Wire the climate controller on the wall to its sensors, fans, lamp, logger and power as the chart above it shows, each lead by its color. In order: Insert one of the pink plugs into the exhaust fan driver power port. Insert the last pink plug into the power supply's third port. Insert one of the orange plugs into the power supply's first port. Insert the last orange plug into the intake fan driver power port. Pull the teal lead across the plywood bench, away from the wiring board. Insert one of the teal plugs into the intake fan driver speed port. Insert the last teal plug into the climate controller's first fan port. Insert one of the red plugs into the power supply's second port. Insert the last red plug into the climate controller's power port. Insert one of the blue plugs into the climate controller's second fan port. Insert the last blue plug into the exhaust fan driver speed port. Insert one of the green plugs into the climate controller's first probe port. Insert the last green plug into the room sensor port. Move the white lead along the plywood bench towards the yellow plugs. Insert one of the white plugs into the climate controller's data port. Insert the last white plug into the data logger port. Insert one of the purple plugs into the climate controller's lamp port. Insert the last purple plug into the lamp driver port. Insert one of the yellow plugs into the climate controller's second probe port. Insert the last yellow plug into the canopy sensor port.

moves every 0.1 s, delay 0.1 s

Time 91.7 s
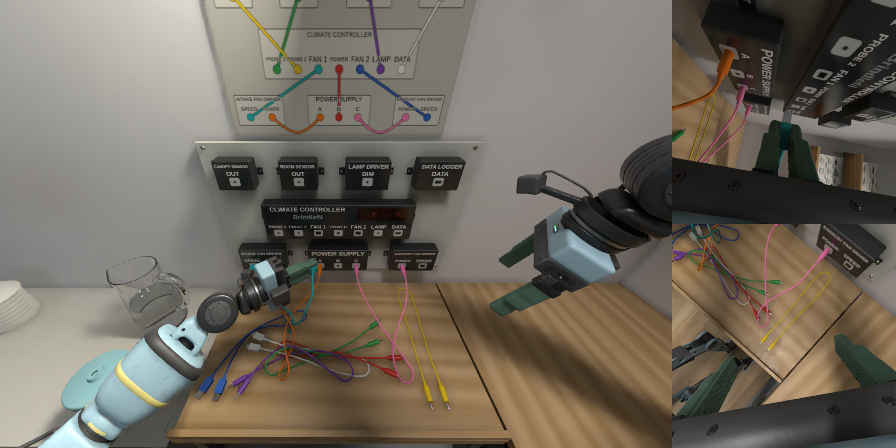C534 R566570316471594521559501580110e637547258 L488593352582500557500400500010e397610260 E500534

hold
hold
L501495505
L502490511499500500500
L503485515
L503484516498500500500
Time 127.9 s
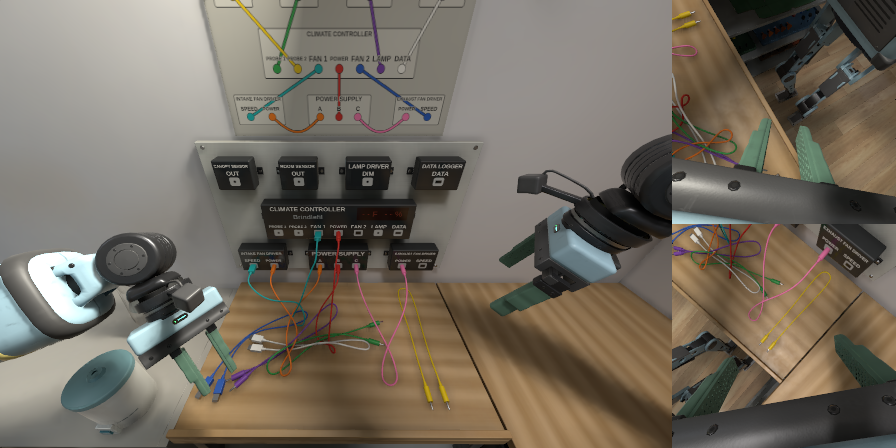C534 R566570315471594521559501580110e637547258 L453597291542581459429500429030e369566267 E500534

L474518492499531499500
L473517493499532500500e507503507
L473517493498532500500e505494509
L473517494498531500500e503486509
L473518497498531500500e503484510
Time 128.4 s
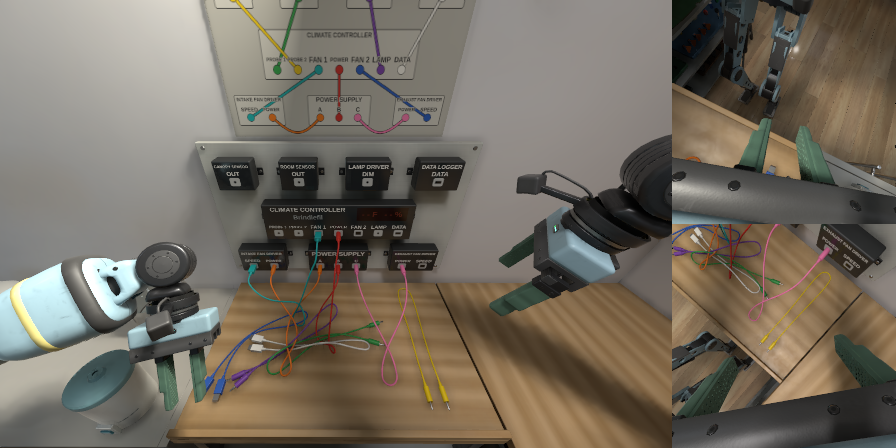C534 R566570316471594521559501580110e637547258 L438606287513578439402500480030e372568270 E500534

L473520502499530500500e506483512
L476528511499527501500e510487516
L481534522499522501500e516489521
L489535531499514500500e521491524
L495531534500507500500e523498521
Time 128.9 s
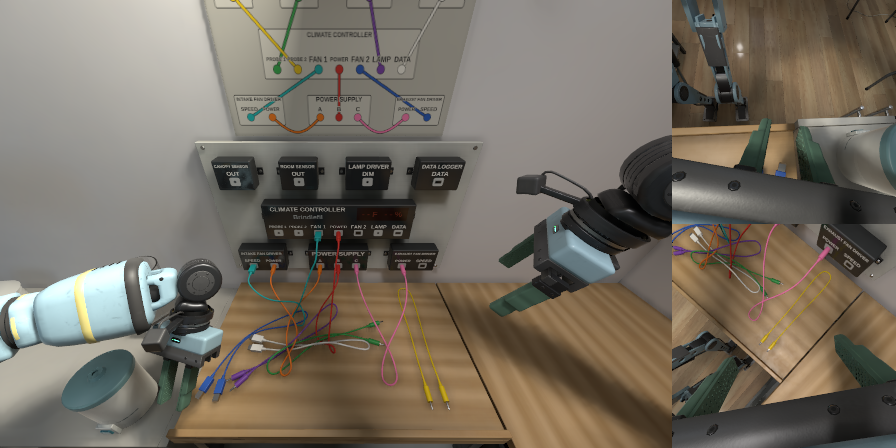C534 R566570316471594521559501580110e637547258 L426621293482576437404500527030e377561278 E500534

L498525528e519506515
L500518519
L500510510501500500500
hold
hold
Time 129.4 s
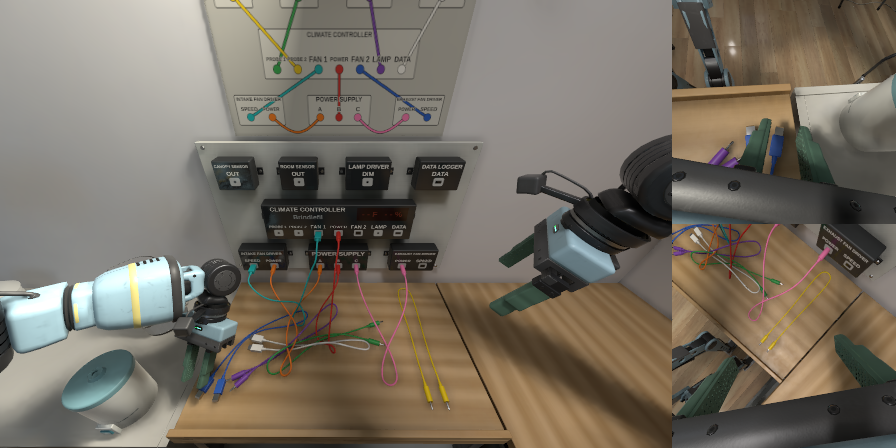C534 R566570316471594521559501580110e637547258 L425630304480576438405500531030e386562286 E500534

hold
L502510501499500500493
L503519502497499501500
L503521503
L502518503499500501500
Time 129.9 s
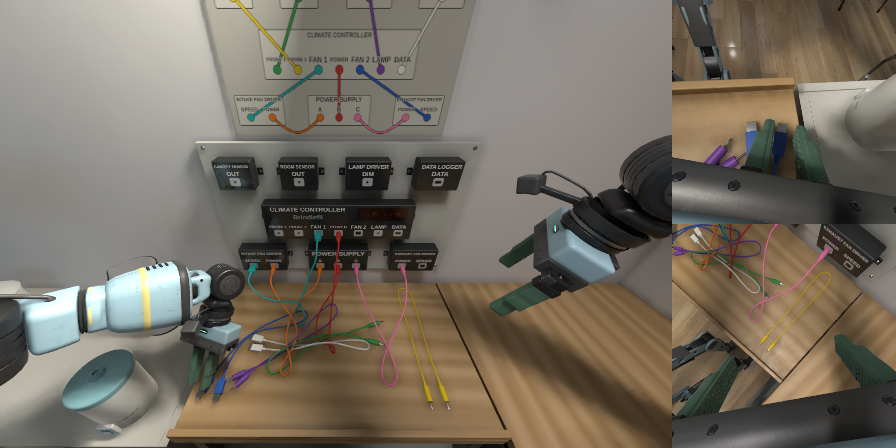C534 R566570316471594521559501580110e637547258 L426636304480574436405500530023e388565287 E500534

L501516502
L500514502500500500500
L500508502
L501506501
hold
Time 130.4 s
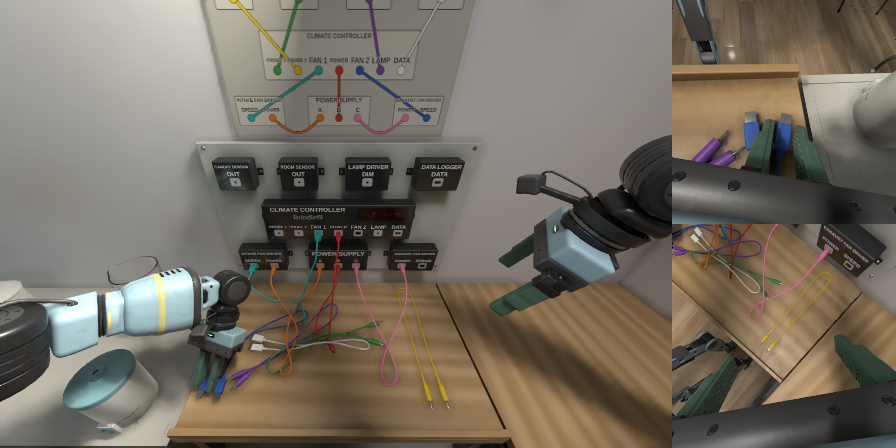C533 R566570316471594521559500580110e637547259 L426641306479573435405500530023e392569289 E500534

hold
L501503503
L502501504501500499477
hold
L502501504
hold
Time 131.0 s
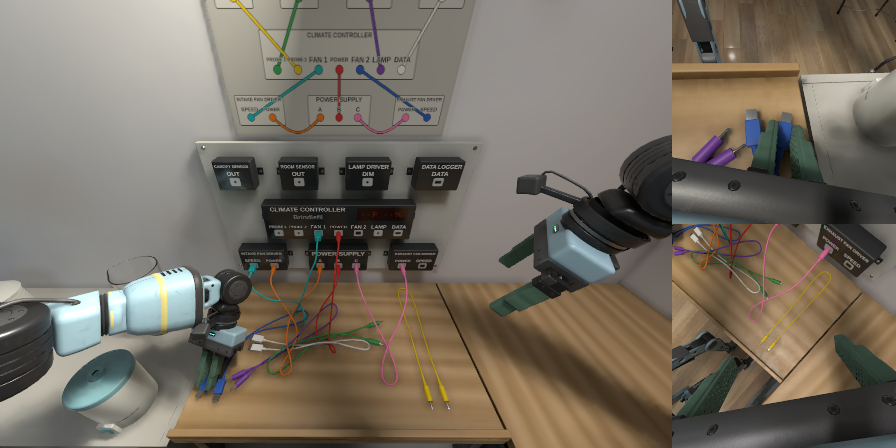C534 R566570316471594521559501580110e637547258 L427641306479573435405500530015e392569289 E500534

L500499500
L498493493
L496485486e483488492
L497476480500497500500e479484489
L500470478500492500500
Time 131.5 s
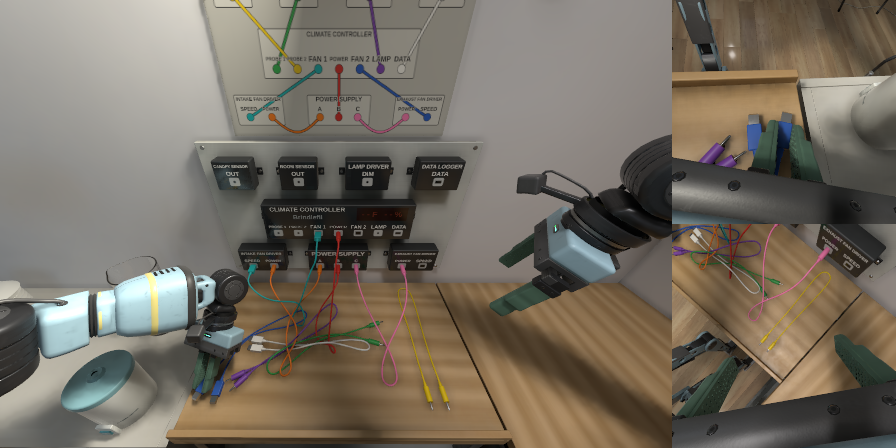C534 R566570315471594521559501580110e637547258 L426638303479574436405500531015e389567287 E500534

L510468485500483500500
L520469493499475500500
L527470499499470499500
L530472503499469499500e490490493
L530473505499468499500e491489493
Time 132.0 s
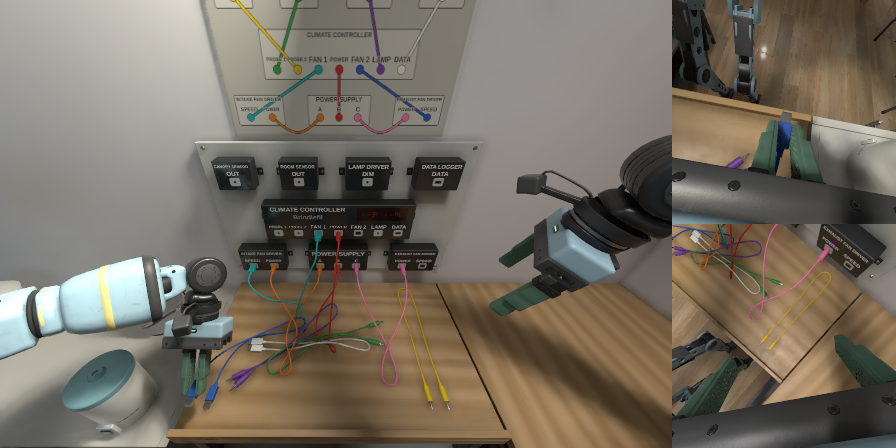C534 R566570316471594521559501580110e637547258 L433622297502574433400500496015e379561281 E500534

L530473506499468500500
L530473506500468500500
L530474507500468499500
L529474508500468499500
L528476509500468499500e489489489
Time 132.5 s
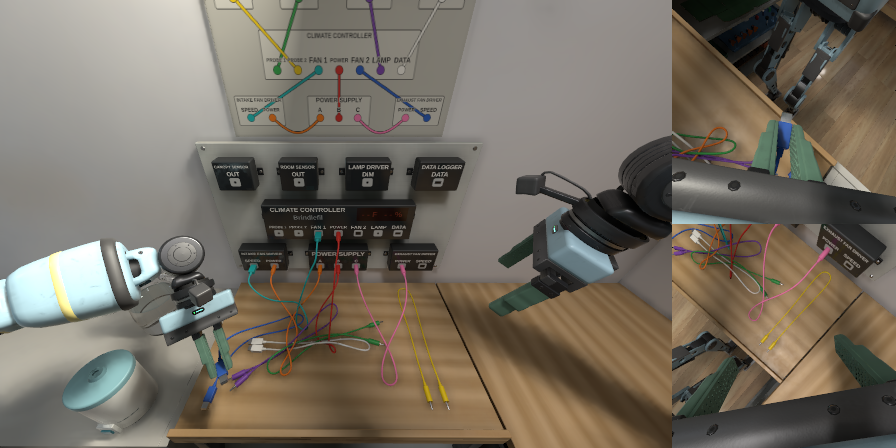C534 R566571316471594521559501580110e637547258 L449608300539574446419500441015e374556276 E500534

L528477511500468500500
L528479512499468500500
L527480514500468499500
L526483514500468499500
L525484516500468499500e499486499
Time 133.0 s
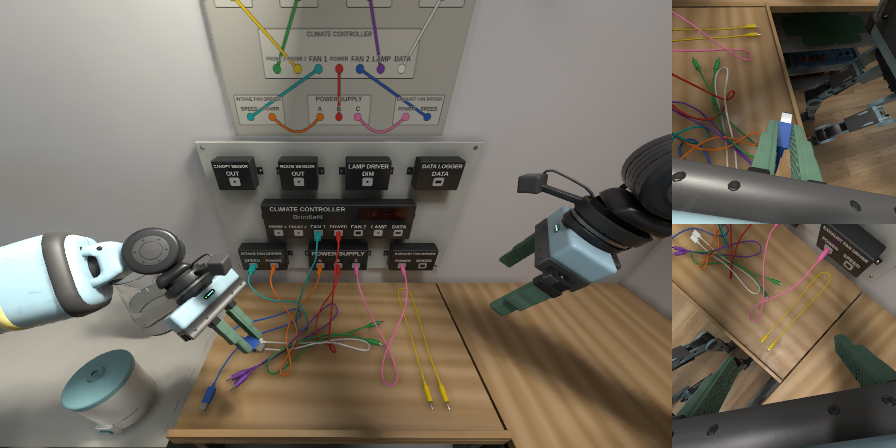C534 R566570315471594521559501580110e637547258 L464595306563574477466500406015e369551271 E500534

L525486516500469500500
L523487516500470500500
L521489516499472500500
L520491517499473500500
L520494517499473500500
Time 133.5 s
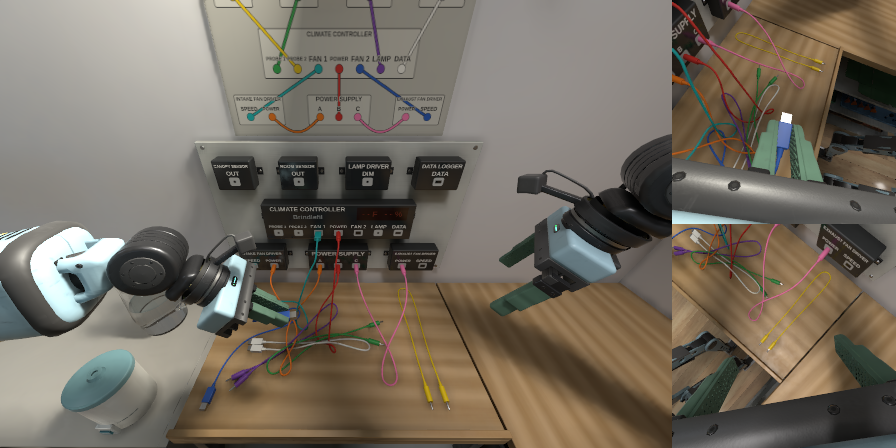C534 R566570315471594521559501580110e637547258 L477588315565574514521500402015e371543274 E500534

L520494517500472500500e521500522
L520495519500471500500
L520495521500470499500
L520496522500469499500
L521496522500467500500
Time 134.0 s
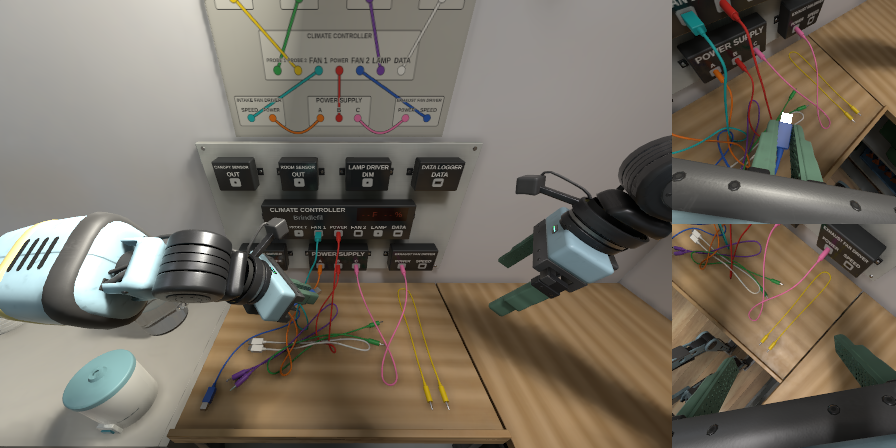C534 R566571316471594521559501580110e637547258 L488586325550574545567500426015e385542287 E500534

L521496521499467500500e552492529
L521497522499468500500
L523497527500469500500
L525498531500471500500
L525499534500478500500
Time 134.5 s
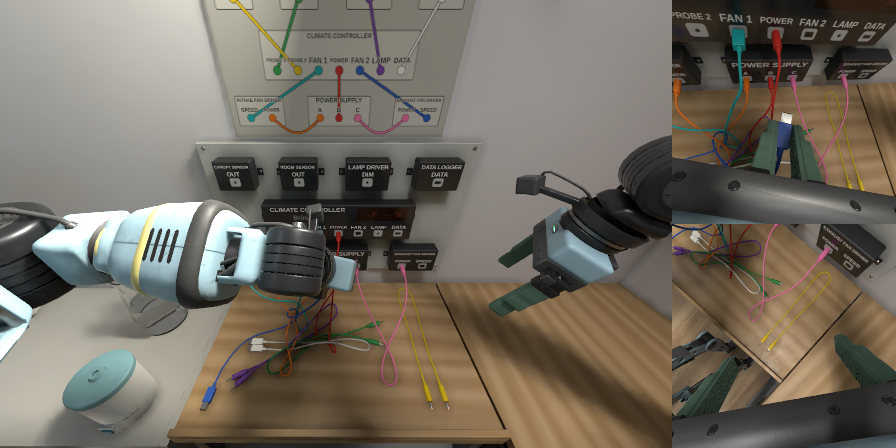C534 R566571316471594521559500580110e637547258 L499583338517574565597500475015e413540301 E500534

L523500534500486500500
L517501529500493500500e529500503
L511501520e516498501
L505500510
L501499503
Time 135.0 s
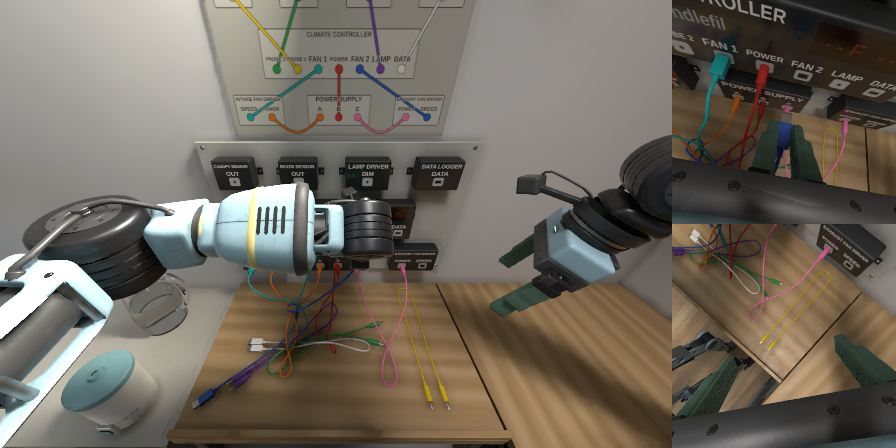C534 R566570315471594520559501580110e637547258 L510583353500574567600500499015e433540304 E500534

hold
hold
hold
hold
L503501507499499500500
L505501515499497500500
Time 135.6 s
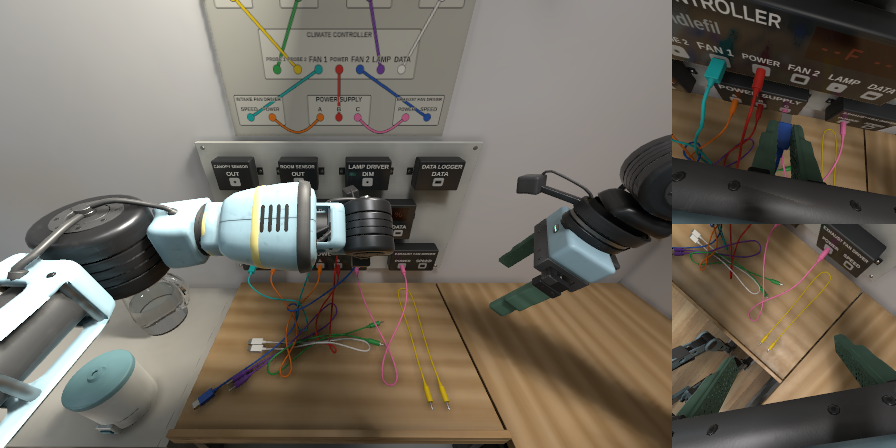C534 R566570316471594521559501580110e637547258 L510583354501574567600500499015e434540304 E500534

L506502520500497500500
L506501520500497501500
L504501517
L503500513
L501500511
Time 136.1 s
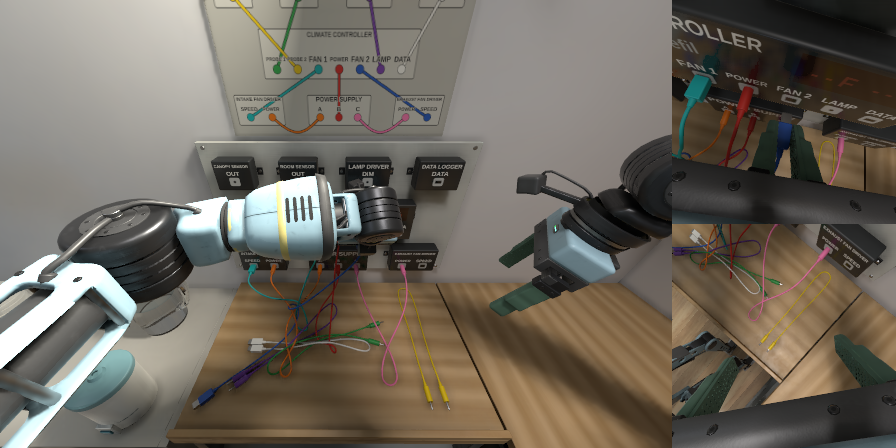C534 R566570316471594521559501580110e637547258 L513584363497575566600501504015e441541304 E500534

L500500509
L500500508
L500500508
L500500508
L500500509
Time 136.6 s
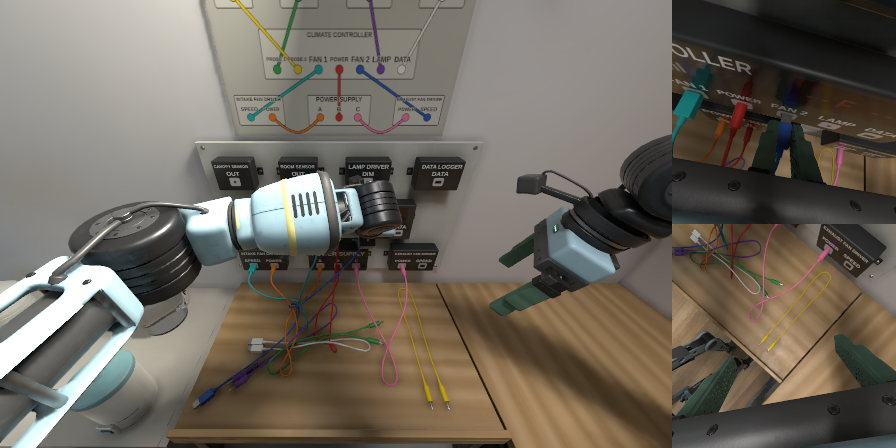C534 R566570316471594521559501580110e637547258 L513584368497575566600501504015e443542304 E500534

hold
hold
hold
L500500509502500499500
L500500512e503497500
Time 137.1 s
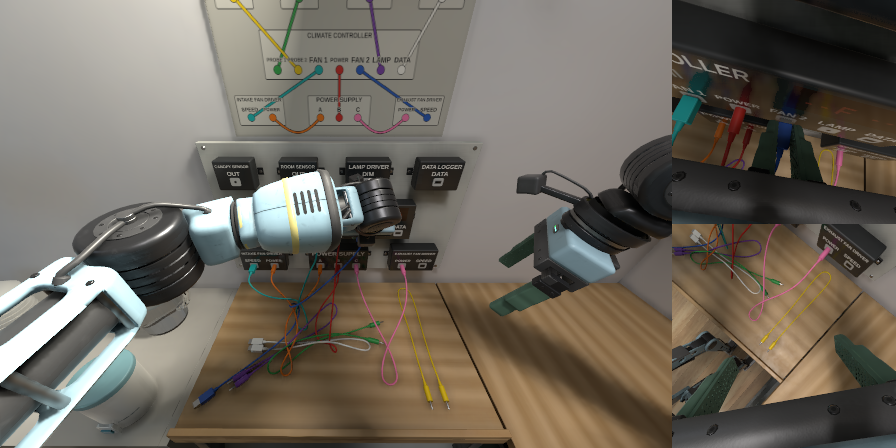C534 R566570316471594521559500580110e637547258 L513584369497575566600501504015e444542304 E500534

L500500512503500500500
hold
L500500505
L500500503500500499500
L500499500
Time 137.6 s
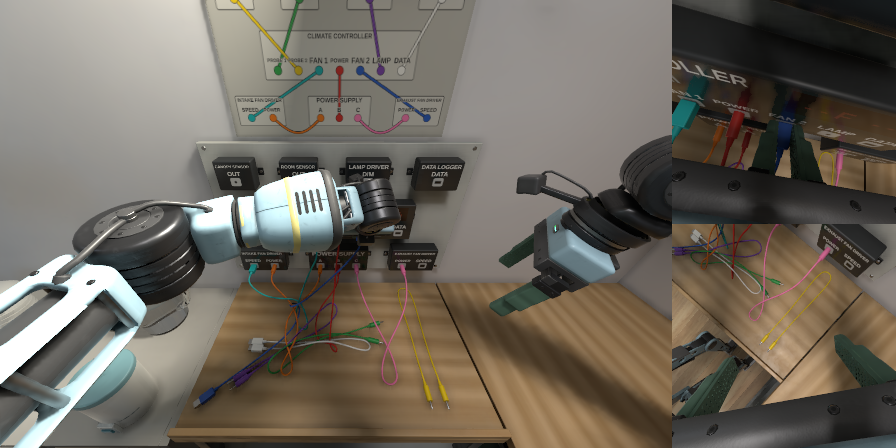C533 R566570316471594521559500580110e637547259 L513584370497574567600501504015e444541304 E500534

L500499499
L500500498
hold
hold
L500500498500499500513
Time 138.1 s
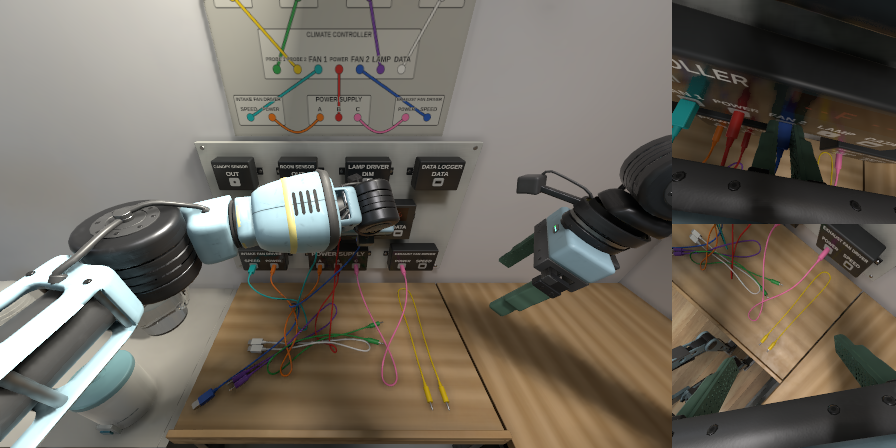C534 R566570316471594521559501580110e637547258 L513584370498574567600500503015e443541304 E500534

hold
hold
hold
L500495496
L501488490
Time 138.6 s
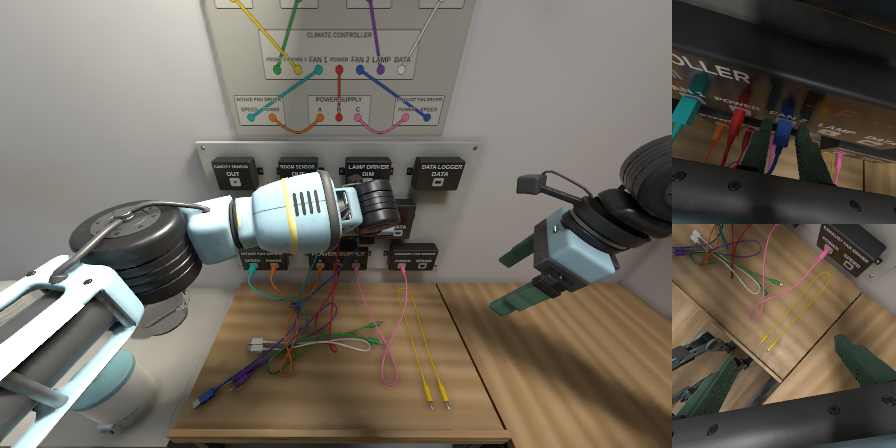C534 R566570316471594521559501580110e637547258 L513584369497574567600500504028e443541304 E500534

L501481481
L501478472
L497479463499501501540e488486499
L491484453498504501540e480487499
L478490453497508500540e463491498
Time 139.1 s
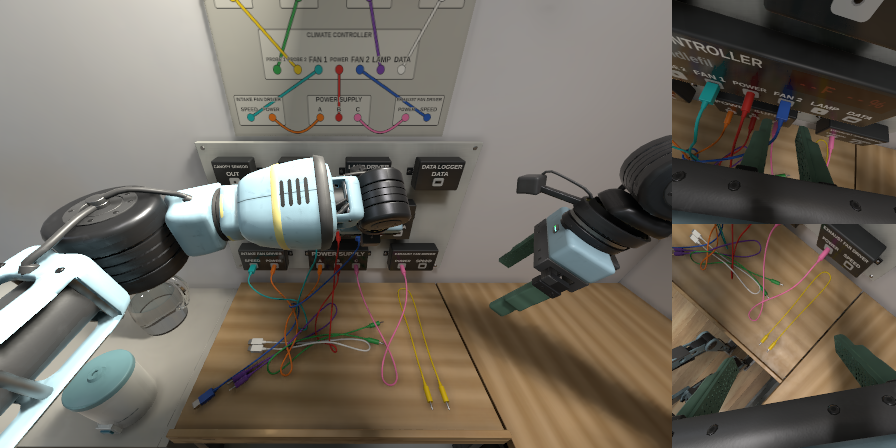C534 R566570316471594521559501580110e637547258 L513574357497574567600500504035e439536304 E500534

L461494461495514500540e441494494
L447498471493518501540
L442500476492520501532
L442501478492521502500
L442500479492521503500
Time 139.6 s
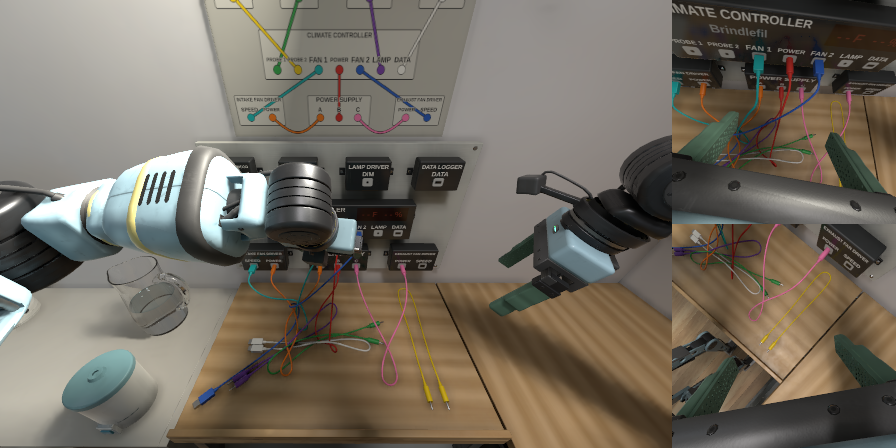C534 R566571316471594521559501580110e637547258 L492571338513580558597500478107e409535299 E500534

L441499479493521503500e436506461
L440500479493521504500e440506456
L440500479493520504500e448507454
L440500478493520505500e454507452
L442500479494520505500e462506453
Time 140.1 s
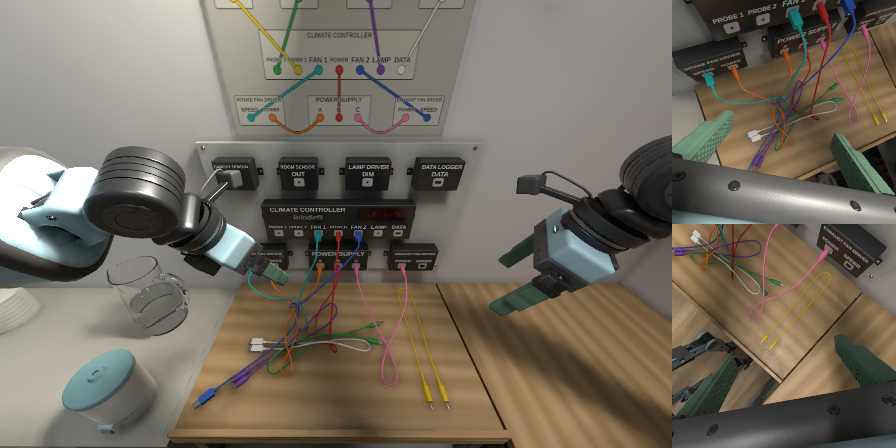C534 R566571316471594521559501580110e637547258 L461571326527588539582501443110e376539278 E500534

L444499480495520505500
L453500484496516504500
L466500489497511504500
R494501499500499500460 L480500494498507503500
R484502497501497501460 L492500497
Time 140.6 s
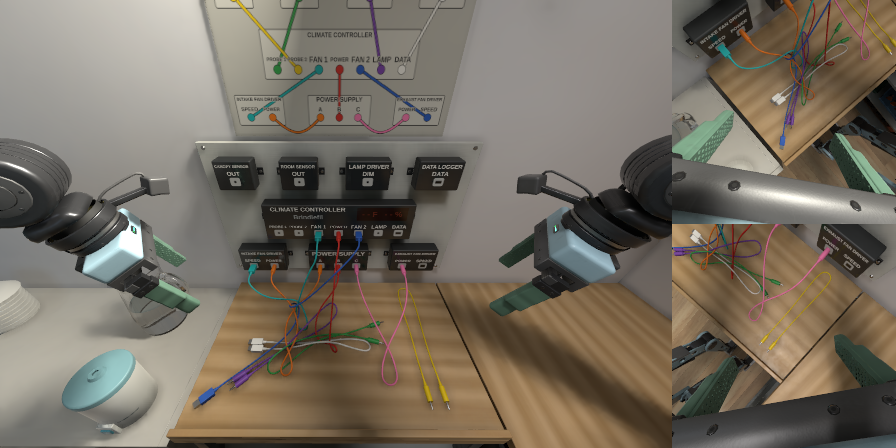C534 R566570316471594521559501580110e637547258 L435570317530593523560501420110e361541258 E500534

R469504493501494502460
R455506490501491503460
R444507488501488504460e480503531
R439508487502487504500
R437509486502487504500
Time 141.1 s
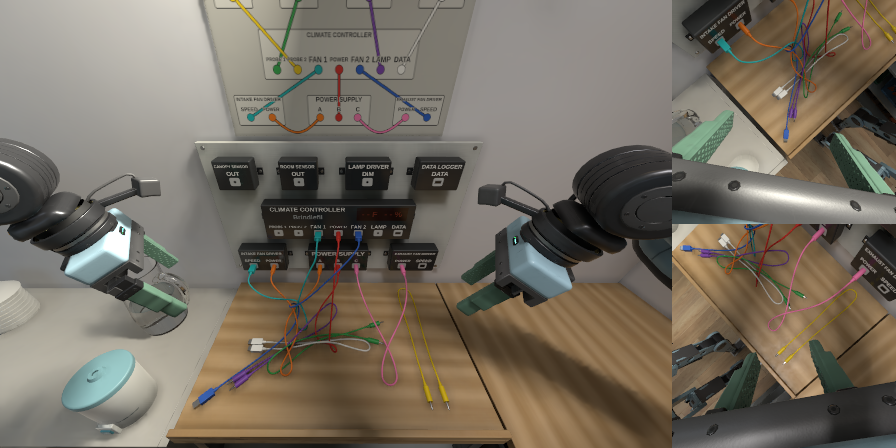C534 R547573311465592518548501588049e631549268 L433570316529593522558501419110e361542256 E500534

R437511485501487505500
R438511486501488505500
R438512486501488504500e459508534
R439513486501487504500e456508531
R439514486501487505500e454511527
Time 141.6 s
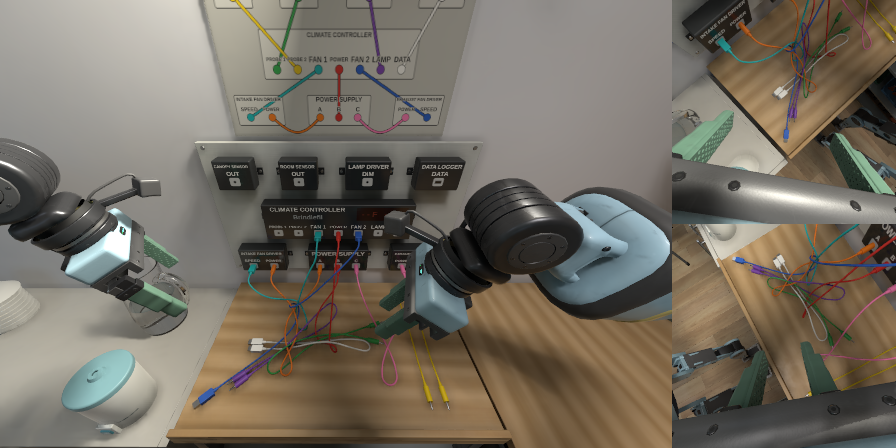C534 R514579304455589511527502596038e611553288 L433570316529593522558501419110e361542256 E500534

R439516486501488505500
R440517486501488505500
R441520486501488504500
R442522487501488504500
R442524487501489505500
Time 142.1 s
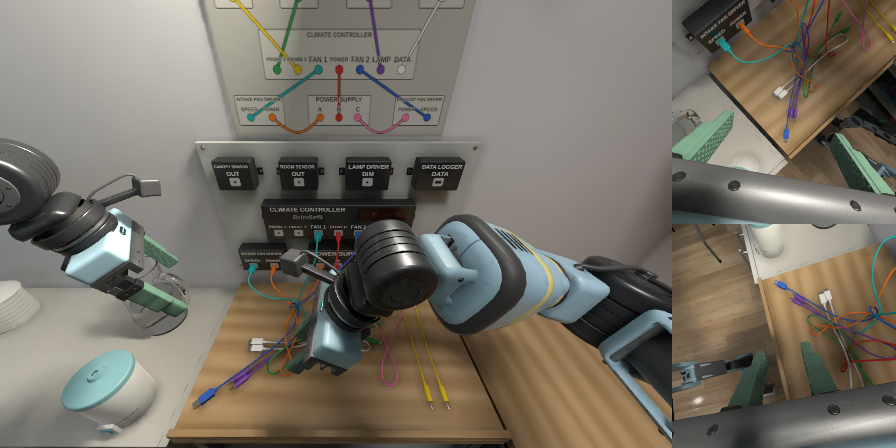C534 R481588296447585500503502600038e585561300 L433570316529593522558501419110e361542256 E500534

R443526487501489505500
R445528487500489504500e453518499
R446530488500489504500e454517496
R446531490500489504500e454518492
R447533492499489504500e454519488
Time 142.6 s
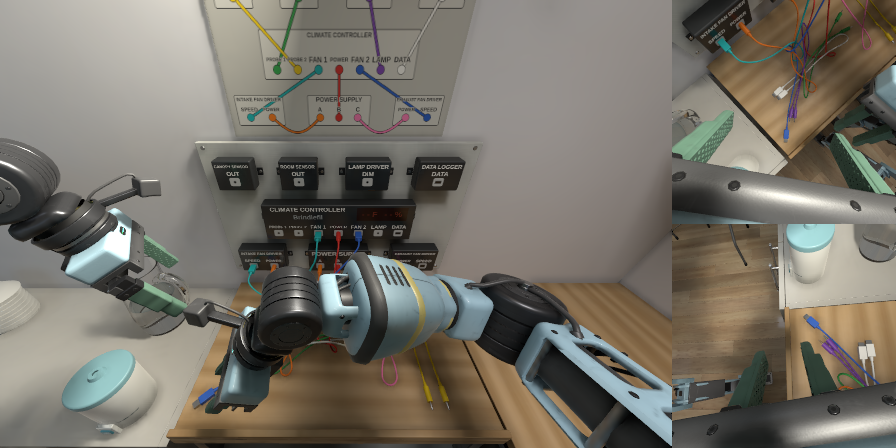C534 R451602288442580489482501598038e559571301 L433570316529593522558501419110e361542256 E500534

R453535500499491504500
R463539512499493503500
R476539524500495502500
R488538533
R496532533
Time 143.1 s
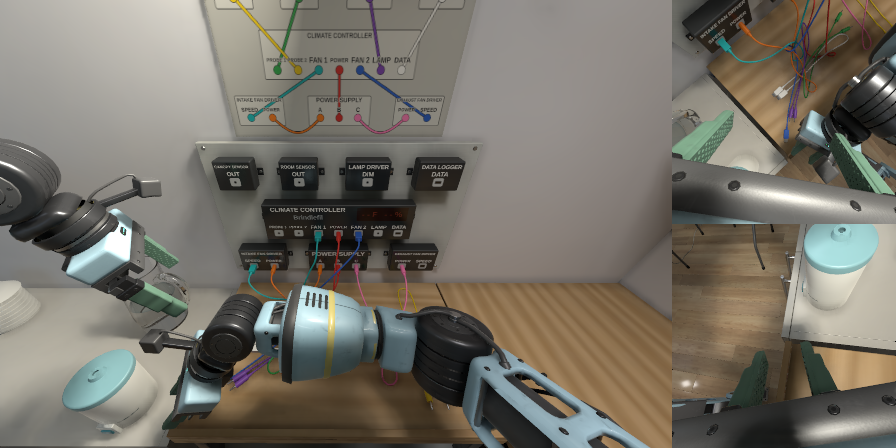C534 R429619288440577478467501594038e538580294 L433571316529593522558501419110e361542256 E500534

R500524527500500500500
R502514518
R502506508
hold
hold
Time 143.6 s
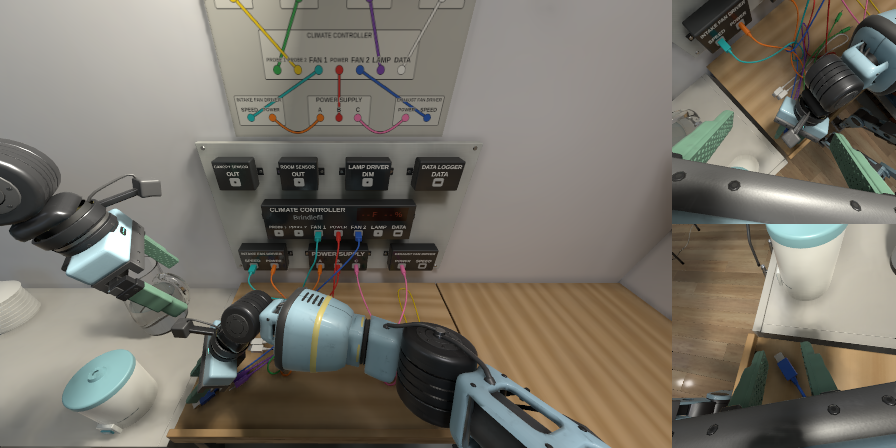C534 R427631301440577477465501594038e534584290 L433571316529593522558501419110e361542256 E500534

hold
R502511501500500502500
R503521500499500503500
R504523500499501503500
R503519500499501502500
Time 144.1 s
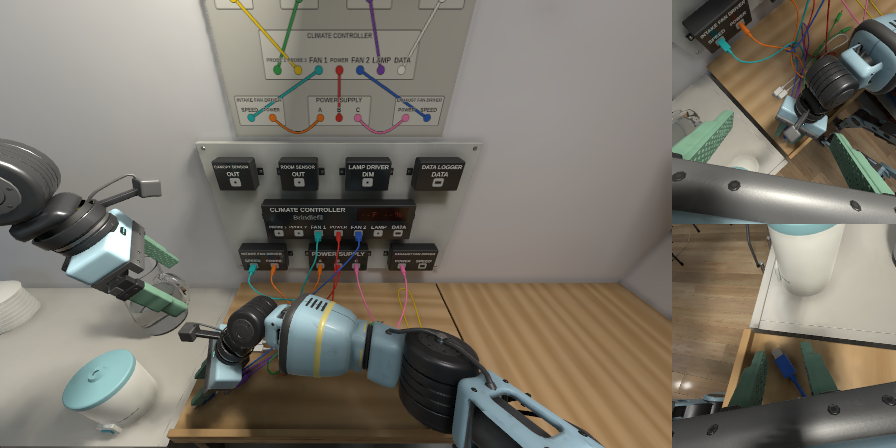C534 R428634301439576477465500594038e535587289 L433571316529593522558501419110e361542256 E500534

R502518501
R501515500
R501509500
hold
hold
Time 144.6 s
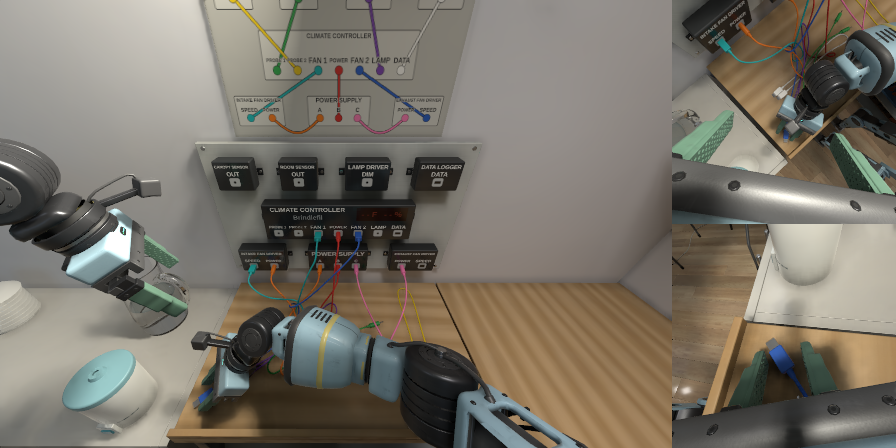C534 R428642301436573476466500594038e535591287 L433571316529593522558501419110e360542256 E500534

hold
R503504501e502498503
R505502502501500499462
R505501502
hold
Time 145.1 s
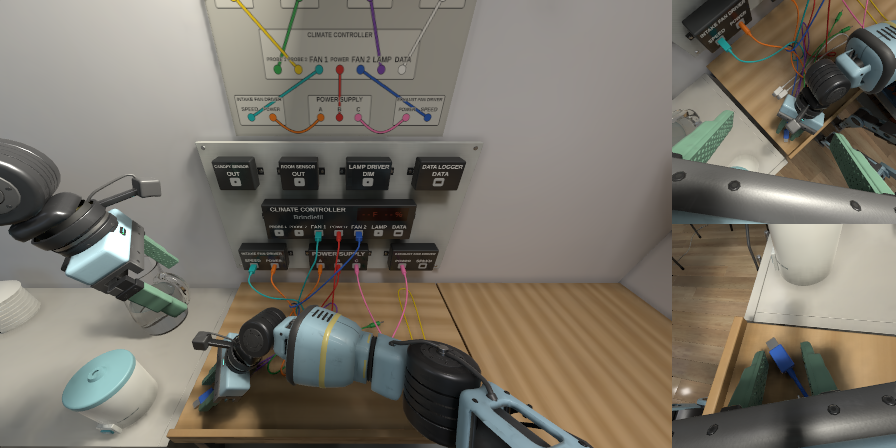C534 R429642301436573476466500594032e536590287 L433571316529593522558501419110e361542256 E500534

hold
hold
hold
R500499500
R500490500
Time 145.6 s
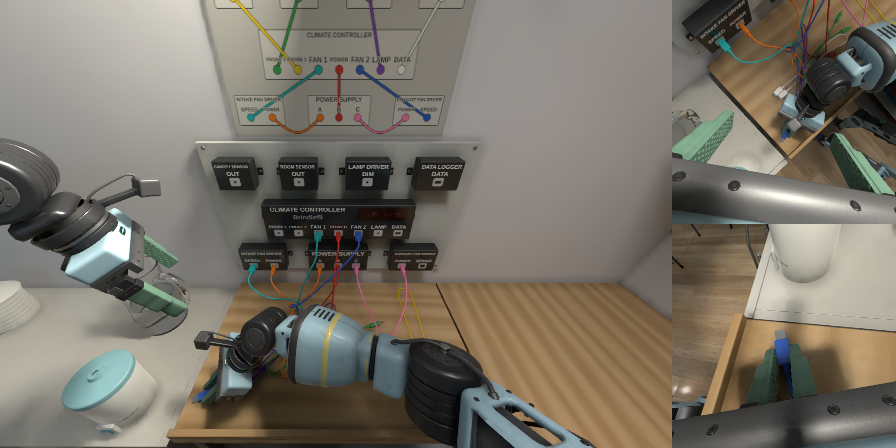C534 R430642301436573477466500594015e537590288 L433570316529593522558501419110e361542256 E500534

R500479500
R500469497
R501463492
R508461486499503500500e518484514
R517462483499507500500
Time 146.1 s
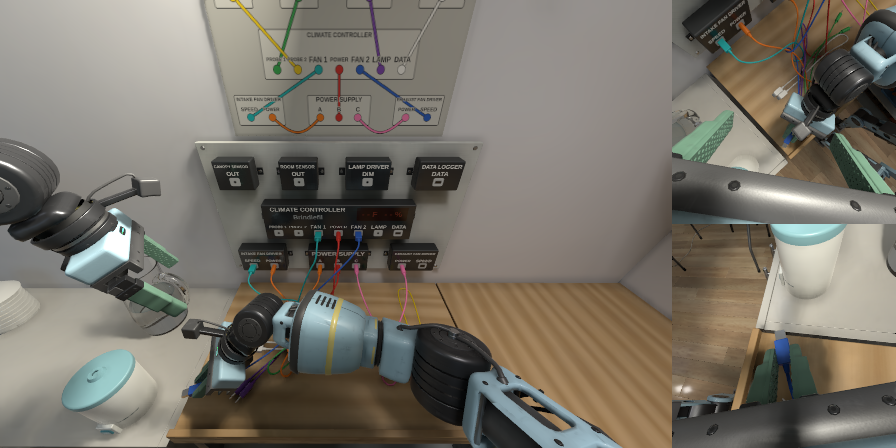C534 R430628299436574478467500594015e539586291 L433570316529593522558501419110e361542256 E500534

R534468494500514500500
R548474509500521501500 L500500500
R556478518499524501500
R557479520499524501500
R558480521499525500500
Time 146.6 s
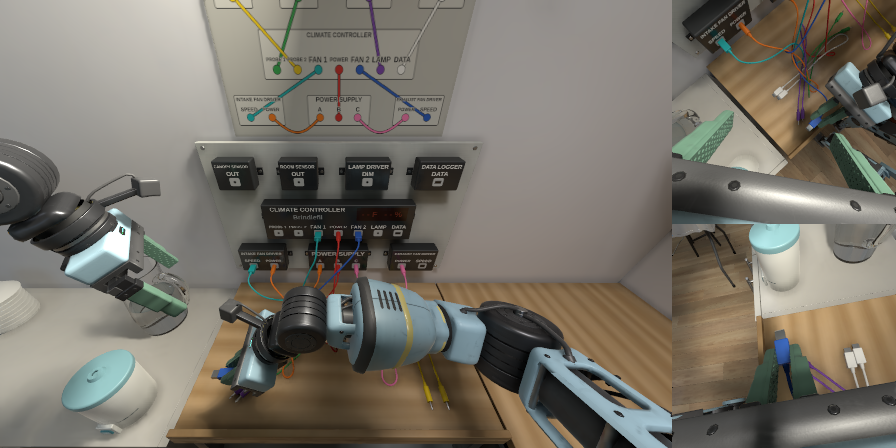C534 R452613301432573499499500600015e564580297 L433570316529593522558501419110e360542256 E500534

R558482521500525500500
R560484521500525500500
R561486522500525500500
R562489523500526500500e545494484
R562492523500527500500e543493482
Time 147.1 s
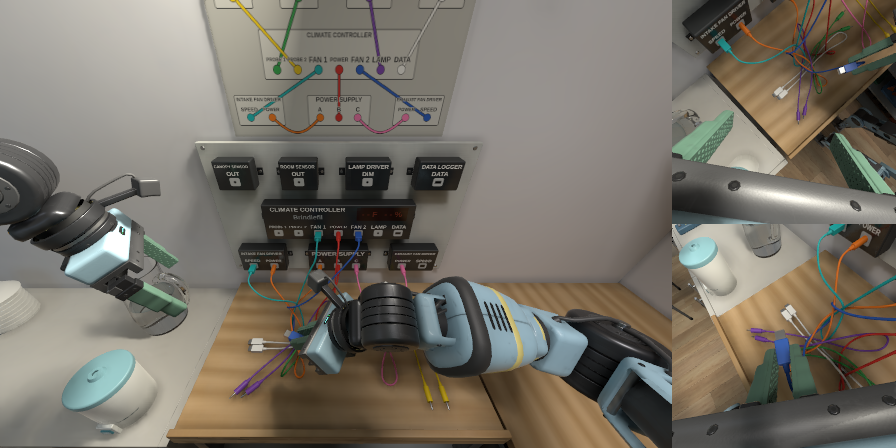C534 R484603312438573530544500590015e591579292 L433570316529593522558501419110e361542256 E500534

R563495522500527500500
R564498522499526499500
R564502522499526499500
R563505522500526500500
R563507522501526500500e530495473
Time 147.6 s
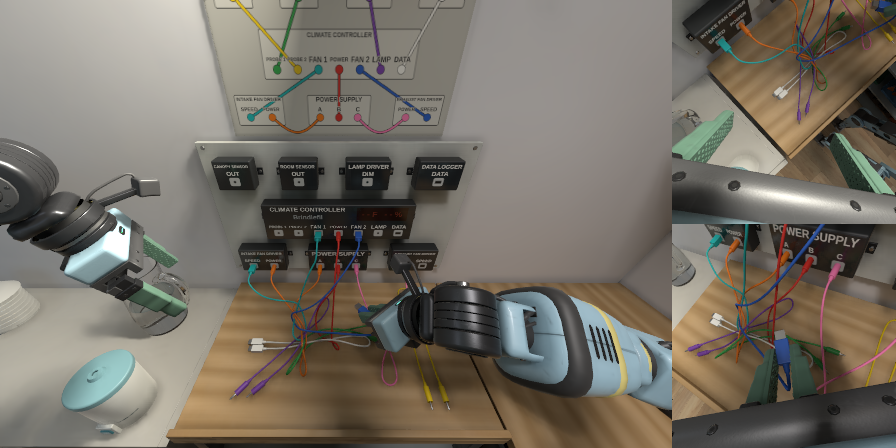C534 R514602323457573553578501563015e613577281 L433570316529593522558501419110e361542256 E500534

R563508521500526500500e527493475
R564510521500525500500e523494476
R563511522500524499500e519496478
R557511525500521499500e514496482
R550512528500518500500e509497488
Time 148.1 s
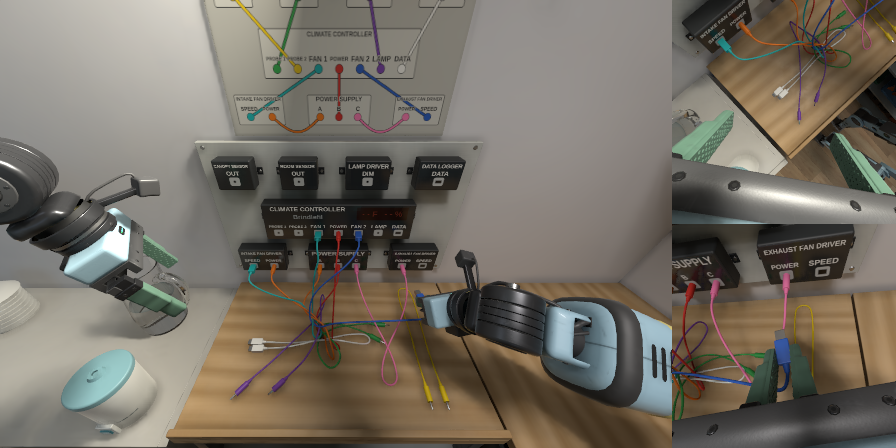C534 R551607336489573567599500516015e627574267 L433570316529593522558501419110e361542256 E500534

R541514529500512500500e505499493
R533513530501508500500e502500497
R523510526501504500500
R515508519
R507504510
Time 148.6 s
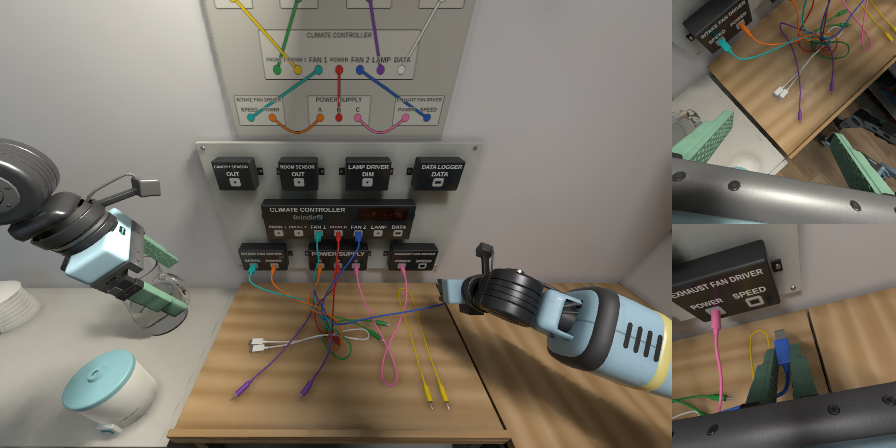C534 R569614350500573569600501499015e629573264 L433570316529593522558501419110e361542256 E500534

hold
hold
hold
hold
R493501505500501499500
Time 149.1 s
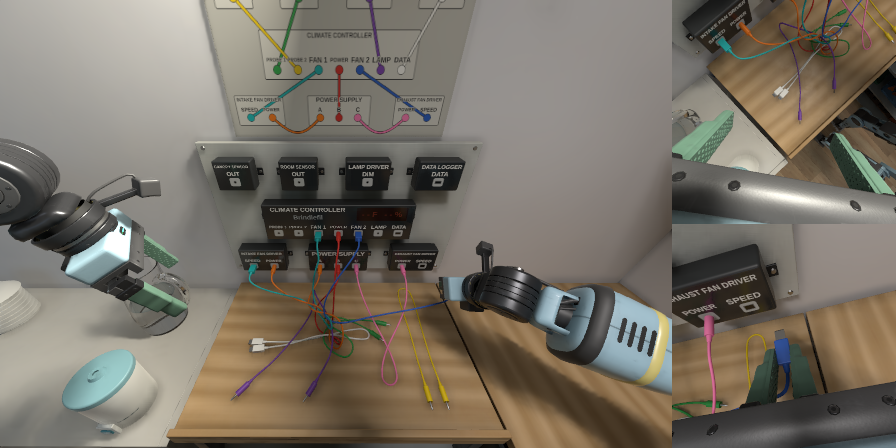C534 R570614352500573569600500499015e629574264 L433571316529593522558501419110e361542256 E500534

R486502511501502499500
R481502515502502499500
R482501516502501500500
R486501515502501500500
R492501514
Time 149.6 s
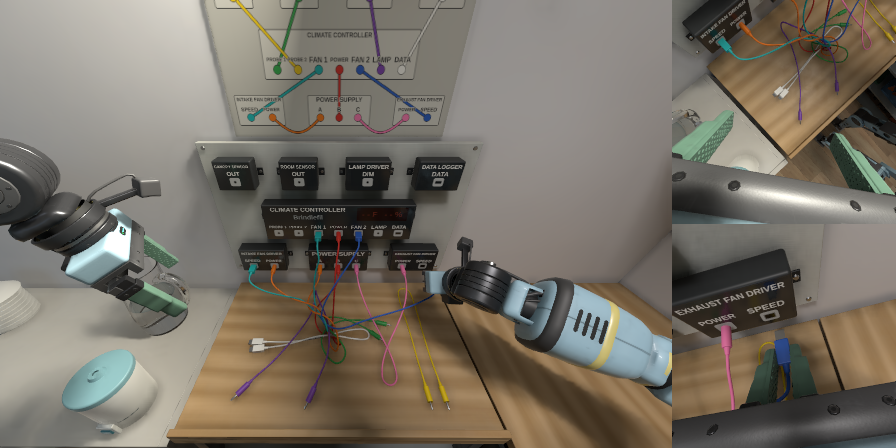C534 R563615358502571570600500497015e622577270 L433571316529593522558501419110e361542256 E500534

R497501512
R499500510
R500499509
R500499509
R500500508
